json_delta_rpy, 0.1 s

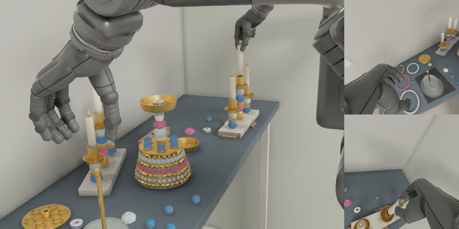R 380 -521 286, 14 14 -98, 69 -72 0, 6, tips 15 32 124, 15 61 125, 6 45 62, -10 42 57, -22 42 51. L 327 434 337, 0 -20 -98, -100 0 0, 47, tips 15 -16 124, 21 -78 126, 4 -78 125, -12 -78 122, -27 -80 109. Base. Camera 13 841 518, 40 -86 -32, -91 -41 -5

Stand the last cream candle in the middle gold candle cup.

{"right": {"position": {"x": -0.6, "y": 0.7, "z": -2.4}, "rotation": {"roll": -0.1, "pitch": -0.5, "yaw": 0.0}, "grip": 0.00}, "left": {"position": {"x": -0.3, "y": 0.0, "z": 0.1}, "grip": 0.50}}
